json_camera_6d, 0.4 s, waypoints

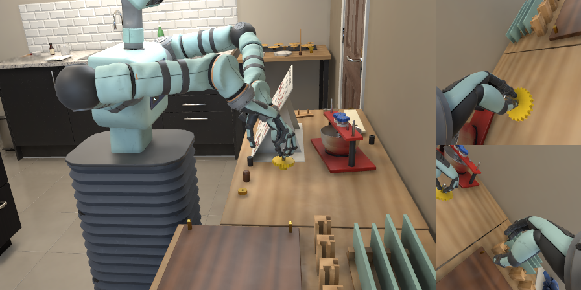R 112 -7 963, 7 93 37, 100 -9 3, 46, tips 12 10 105, 20 68 106, 5 69 105. L 198 27 1247, 7 93 37, -82 -16 56, 4, tips 13 -31 104, 20 -45 105, 5 -49 105. Base. Camera 605, -7 -93 -36
{"right": {"position": [0.112, -0.007, 0.963], "rotation": [-0.061, -0.363, 0.930, 0.996, -0.090, 0.030], "gripper": 0.046, "thumb": [0.012, 0.010, 0.105], "index": [0.020, 0.068, 0.106], "middle": [0.005, 0.069, 0.105]}, "left": {"position": [0.198, 0.027, 1.247], "rotation": [-0.574, 0.343, -0.743, -0.815, -0.160, 0.556], "gripper": 0.004, "thumb": [0.013, -0.031, 0.104], "index": [0.020, -0.045, 0.105], "middle": [0.005, -0.049, 0.105]}, "base": [0.000, 0.000, 0.000]}

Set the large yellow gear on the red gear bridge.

{"right": {"position": [0.112, -0.007, 0.963], "rotation": [-0.061, -0.364, 0.930, 0.995, -0.090, 0.030], "gripper": 0.046, "thumb": [0.012, 0.010, 0.105], "index": [0.020, 0.069, 0.106], "middle": [0.005, 0.068, 0.105]}, "left": {"position": [0.268, -0.034, 1.270], "rotation": [-0.513, 0.351, -0.783, -0.856, -0.137, 0.499], "gripper": 0.000, "thumb": [0.014, -0.040, 0.100], "index": [0.019, -0.041, 0.103], "middle": [0.004, -0.043, 0.102]}, "base": [0.000, 0.000, 0.000]}
